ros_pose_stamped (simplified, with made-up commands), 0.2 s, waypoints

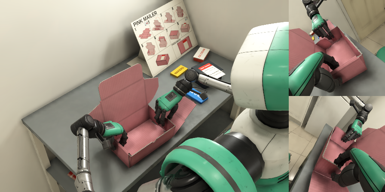R 443 -126 59, 3 17 -98, 11 98 18, 13, tips 15 33 124, 24 60 126, 6 61 125, -10 40 66, -21 40 60. L 473 99 57, -2 -7 -100, 0 100 -7, 18, tips 13 -31 124, 23 -64 125, 7 -64 125, -10 -43 56, -22 -42 51. Base. Camera -145 510 983, 55 -49 -67, -66 -75 0
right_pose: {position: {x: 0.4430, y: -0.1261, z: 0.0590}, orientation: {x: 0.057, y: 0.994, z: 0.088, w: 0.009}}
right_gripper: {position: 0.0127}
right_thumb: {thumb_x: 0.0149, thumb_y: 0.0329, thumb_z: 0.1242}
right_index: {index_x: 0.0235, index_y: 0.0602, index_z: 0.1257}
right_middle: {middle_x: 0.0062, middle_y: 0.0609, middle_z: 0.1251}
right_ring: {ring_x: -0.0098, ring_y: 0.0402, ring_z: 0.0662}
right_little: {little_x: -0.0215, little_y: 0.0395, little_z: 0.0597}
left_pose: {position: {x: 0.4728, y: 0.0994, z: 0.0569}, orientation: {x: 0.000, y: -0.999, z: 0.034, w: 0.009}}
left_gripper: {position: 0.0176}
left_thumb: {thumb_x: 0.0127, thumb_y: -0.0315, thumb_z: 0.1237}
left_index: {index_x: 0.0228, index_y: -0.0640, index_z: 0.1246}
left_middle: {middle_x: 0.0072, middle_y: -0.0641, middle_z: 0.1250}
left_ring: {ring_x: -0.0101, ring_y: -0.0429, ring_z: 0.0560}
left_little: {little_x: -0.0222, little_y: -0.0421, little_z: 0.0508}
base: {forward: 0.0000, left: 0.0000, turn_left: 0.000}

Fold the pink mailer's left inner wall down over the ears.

right_pose: {position: {x: 0.4436, y: -0.1254, z: 0.0586}, orientation: {x: 0.057, y: 0.995, z: 0.087, w: 0.003}}
right_gripper: {position: 0.0041}
right_thumb: {thumb_x: 0.0149, thumb_y: 0.0369, thumb_z: 0.1242}
right_index: {index_x: 0.0235, index_y: 0.0542, index_z: 0.1257}
right_middle: {middle_x: 0.0062, middle_y: 0.0559, middle_z: 0.1251}
right_ring: {ring_x: -0.0101, ring_y: 0.0402, ring_z: 0.0667}
right_little: {little_x: -0.0211, little_y: 0.0397, little_z: 0.0598}
left_pose: {position: {x: 0.4730, y: 0.0981, z: 0.0571}, orientation: {x: 0.000, y: -0.999, z: 0.034, w: 0.009}}
left_gripper: {position: 0.0183}
left_thumb: {thumb_x: 0.0127, thumb_y: -0.0315, thumb_z: 0.1227}
left_index: {index_x: 0.0228, index_y: -0.0660, index_z: 0.1246}
left_middle: {middle_x: 0.0072, middle_y: -0.0661, middle_z: 0.1250}
left_ring: {ring_x: -0.0102, ring_y: -0.0424, ring_z: 0.0566}
left_little: {little_x: -0.0218, little_y: -0.0422, little_z: 0.0508}
base: {forward: 0.0000, left: 0.0001, turn_left: 0.000}
